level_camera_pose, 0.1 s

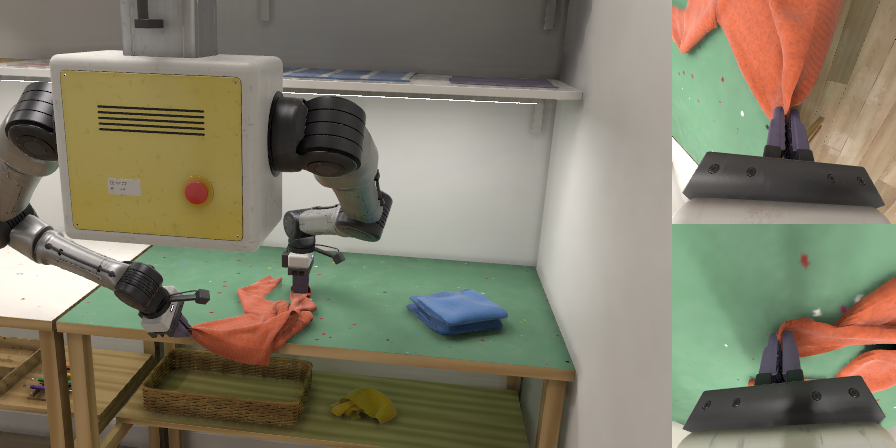R -72 662 1615, 0 100 0, -11 0 -99, 3. L -319 651 1330, 34 79 51, -11 57 -81, 4. Base. Camera 1456, 1 29 96, 100 -3 0
R482666654500600500489500401003 L420663582534579551489557419004 B500500500

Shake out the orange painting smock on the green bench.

R482661653500600500492500400000 L420663582534579551489557419028
